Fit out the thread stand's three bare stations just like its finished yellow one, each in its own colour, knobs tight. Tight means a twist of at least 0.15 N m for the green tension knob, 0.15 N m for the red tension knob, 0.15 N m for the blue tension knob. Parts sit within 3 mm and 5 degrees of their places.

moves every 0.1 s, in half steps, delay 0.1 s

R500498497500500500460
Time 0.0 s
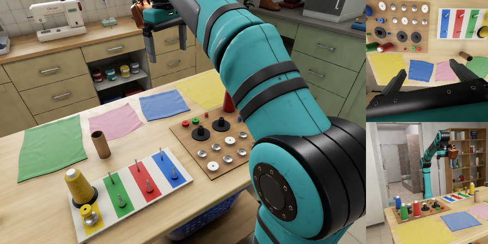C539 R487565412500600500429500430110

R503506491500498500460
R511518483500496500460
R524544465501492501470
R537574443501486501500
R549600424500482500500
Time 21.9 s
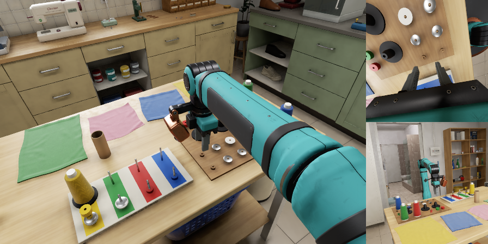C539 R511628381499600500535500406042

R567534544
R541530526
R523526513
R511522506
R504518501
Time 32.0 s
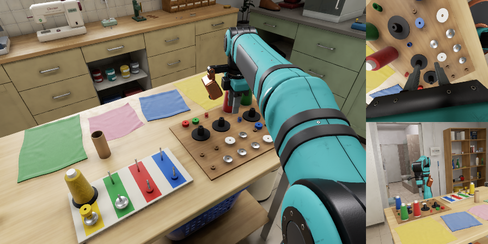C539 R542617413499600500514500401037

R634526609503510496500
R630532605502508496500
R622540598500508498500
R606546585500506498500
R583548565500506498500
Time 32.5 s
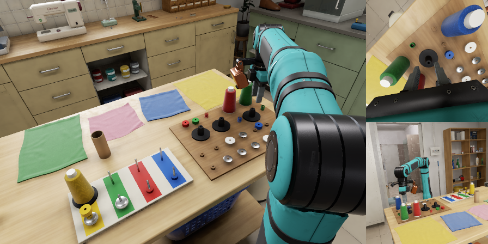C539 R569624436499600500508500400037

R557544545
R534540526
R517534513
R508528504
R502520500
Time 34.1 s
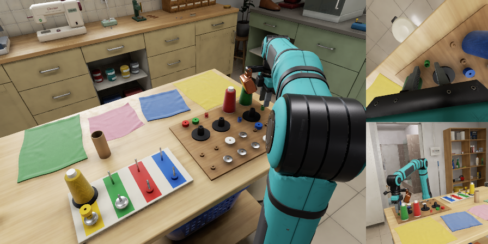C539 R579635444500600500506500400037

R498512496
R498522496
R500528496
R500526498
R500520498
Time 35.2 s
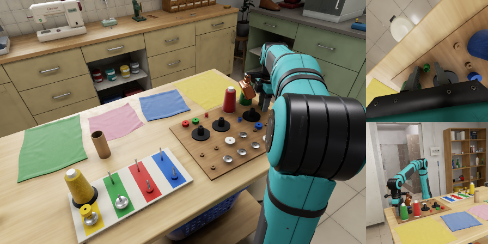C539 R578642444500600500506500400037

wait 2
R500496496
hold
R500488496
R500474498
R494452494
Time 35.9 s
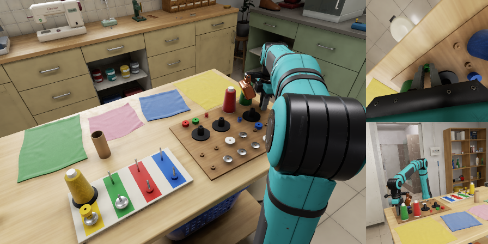C539 R578641444500600500506500400015

R485430487
R462420466502498500500
R430422440500496500500
R401434414500494500500
R381448399500492500500
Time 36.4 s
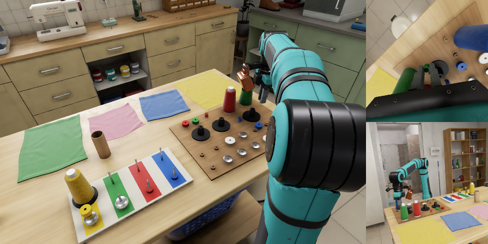C539 R573629439500600500507500400015

R374460392500492502500
R371468390500492502500
R371474388500492502500
R368480388500490502500
R367484388500490502500
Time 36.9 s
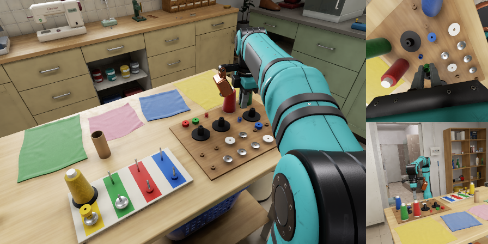C539 R547620418501600501513501401015

R366488388498490502500
R368490386498492502500
R367492386500492502500
R368494386500492502500
R367496387500490502500
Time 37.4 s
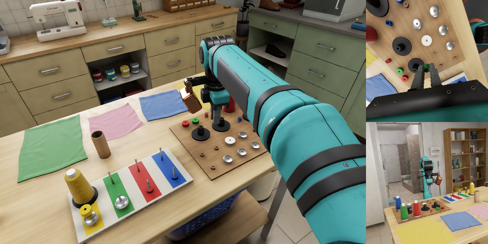C539 R518618394501600501519500402015

R370498389497490504500
R371500389497490503500
R373502394497492503500
R376502394500492502500
R378506397499492502500
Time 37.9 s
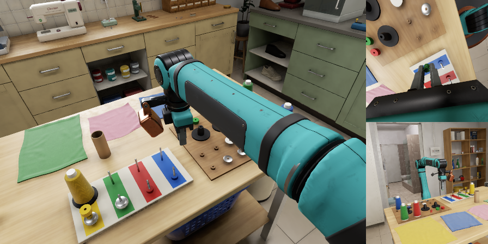C539 R491617371501600501526500403015

R377508397499492502500
R379510398499492504500
R387512405497492503500
R401514414497492503500
R418516429
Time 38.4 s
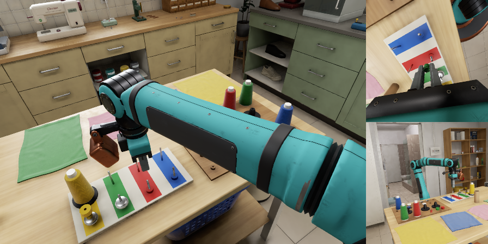C539 R465619350501600501531501405015

R435516444499496502500
R451514457
R464514470499498502500
R477514481
R487514489
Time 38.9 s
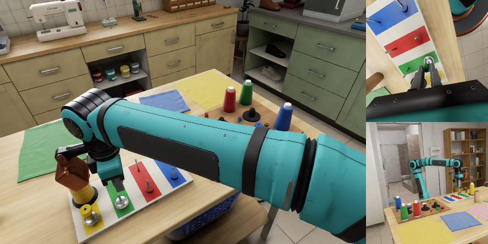C539 R452623338500600501534501406015

R494514493
R497514497
R501512498
R501508498
R503504499
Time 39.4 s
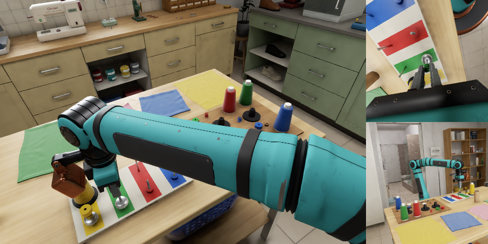C539 R450626337500600500534500406015

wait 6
R502498501
hold
hold
hold
R503500499
R503504499
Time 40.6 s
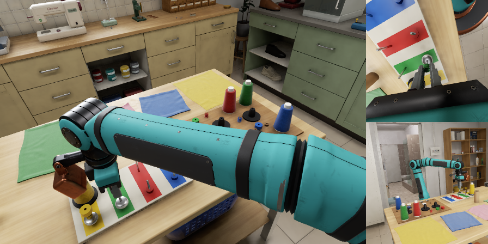C539 R450627337500600500534500406015

R501508498
R501510498
R501512498
R503512499
R503512499
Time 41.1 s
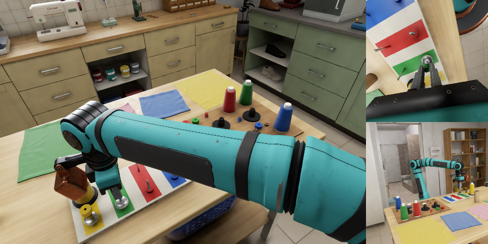C539 R450629337500600500534500406015

R503512499
R501512498
R501512498
R500512500
R502512501
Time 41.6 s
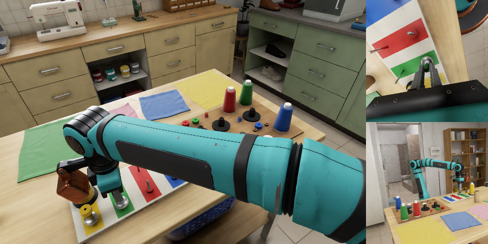C539 R450632337500600500534500406015

R502512501
R503512499
R501512498
hold
hold
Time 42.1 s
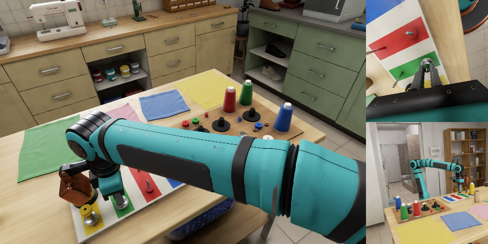C539 R450635337500600500534500406015

R503500499500498500525
hold
R503500499500500500500
hold
hold
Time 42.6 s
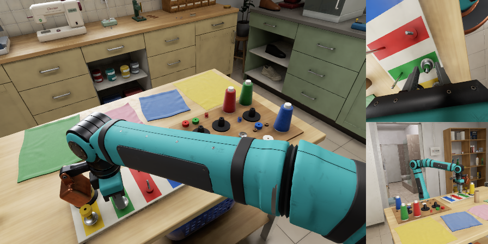C539 R450635337500600500535500406040

R501490498
R502476501
R512456515500496500500
R527438538500492500500
R546434571500484500500
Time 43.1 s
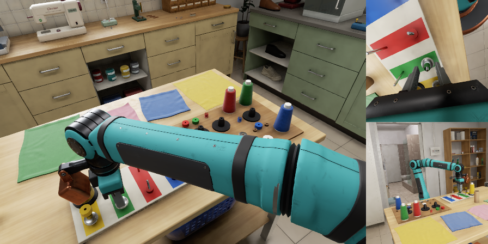C539 R450632338500600500535500406040

R566444601500478500500
R579460622500474500500
R585474632501474498500
R588484635501472498500
R589494635501472498500
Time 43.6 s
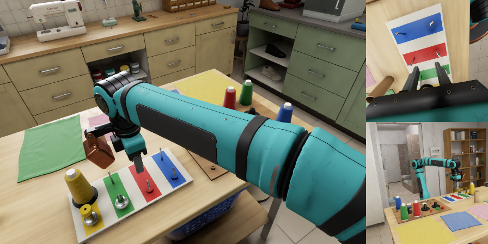C539 R463622358499600499549500413040

R589500637503472499500
R591506637504472498500
R591510637502470497500
R590516637503470497500
R588522636501472498500
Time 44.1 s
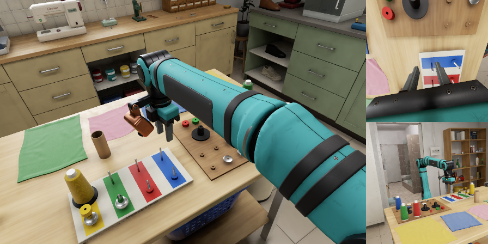C539 R481622387499600499566500425040

R587524637501472499500
R583530628501474499500
R578532618503476497500
R564534598503480497500
R550532575502484499500
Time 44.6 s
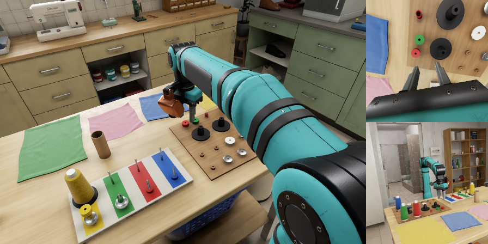C539 R499627415499600499580500440040

R533528550502488499500
R520524530
R510520512
R505520504
R502516499
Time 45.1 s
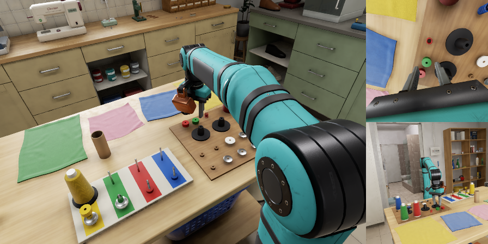C539 R506633426500600500584500446040

R501510497
R499504498
hold
hold
R501498497
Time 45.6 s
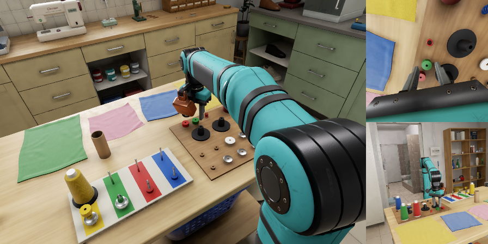C539 R506636427500600500584500446040

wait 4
R500496496
hold
hold
R498498497
hold
hold
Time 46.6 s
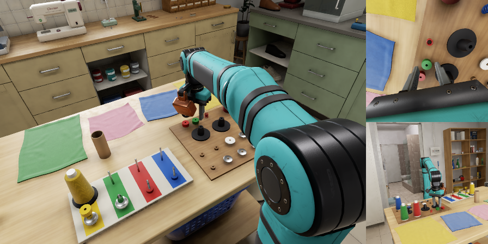C539 R506636426500600500584500446040

hold
R499510498
R499522498
R499530498
R499526498
R500518496
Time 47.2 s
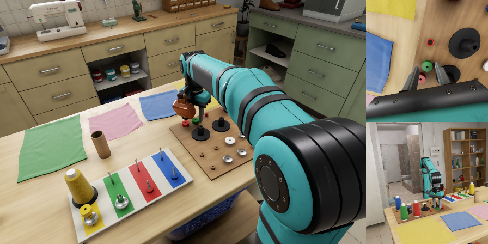C539 R506639427500600500584500446040

hold
hold
hold
R499496498500500500478
hold
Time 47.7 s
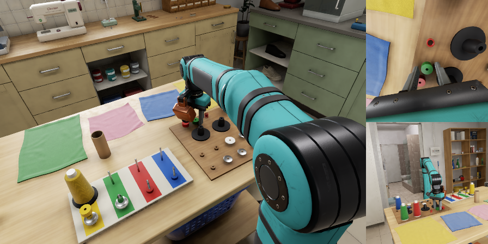C539 R506642426500600500584500446039

hold
hold
R501496497
R501484497
R498466494500498500490
R487438475500490500500
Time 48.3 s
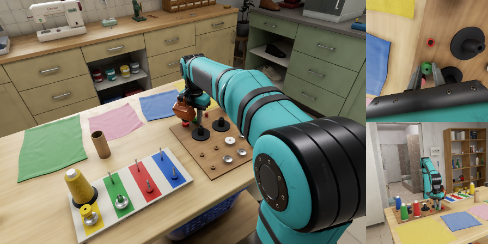C539 R506641426500600500584500446026

R472418452500478500500
R450414418500464500500
R435424392500454500500
R423442375500446500500
R420456366500442500500
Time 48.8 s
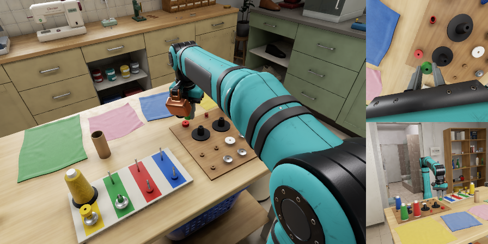C539 R497625413500600500594500466025

R417468363498438501500
R415476359498438500500
R413484360498438502500
R413490359498438502500
R414496359498436502500
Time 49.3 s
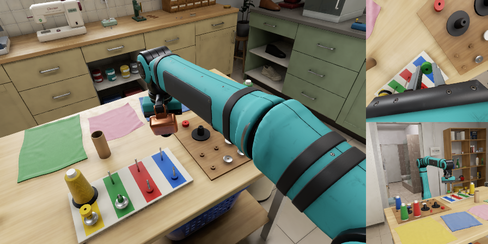C539 R479620384501600501599499510025

R416498358498436502500
R416504362498438501500
R419506368497442501500
R426510381497448501500
R437512396499454502500
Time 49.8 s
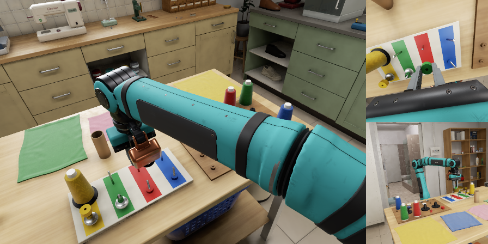C539 R461620355501600501585499552025

R450512416499462502500
R461512432499470502500
R471512451497478500500
R479512464497484500500
R487512476499490501500
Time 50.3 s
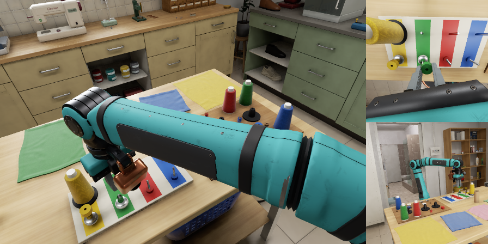C539 R451623340500600500570500571025

R490510484500494500500
R496512490
R499514496500498500500
R501514499
hold
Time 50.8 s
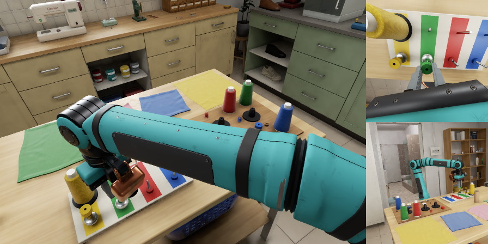C539 R450626337500600500567500574025

R501504499
hold
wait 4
R503498500
hold
hold
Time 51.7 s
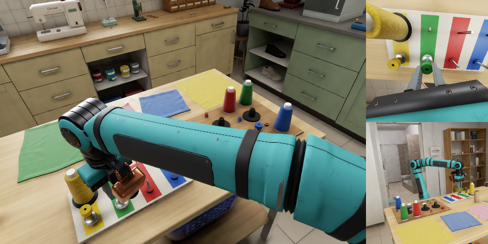C539 R450627337500600500567500574025

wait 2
R501502499
R503506497
R503508497
R504508499
R503508500
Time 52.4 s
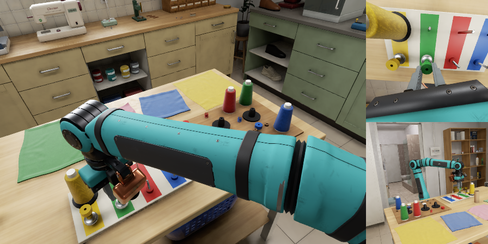C539 R450628337500600500567500574025

R501508499
hold
hold
R501500499500528500500
R501500499500558500500
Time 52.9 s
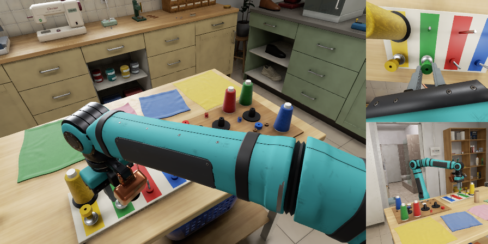C539 R450629337500600500568500574025

R501500499500592500500
R501500498500614500500
R501500498500628500500
R500502500500634500500
R500500500500636500500
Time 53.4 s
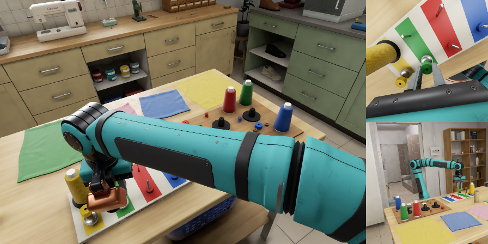C539 R450629337500600500600500509025

R500500500500636500500
R500500500500636500500
R500500500500636500500
R500502500500636500500
R500502500500636500500
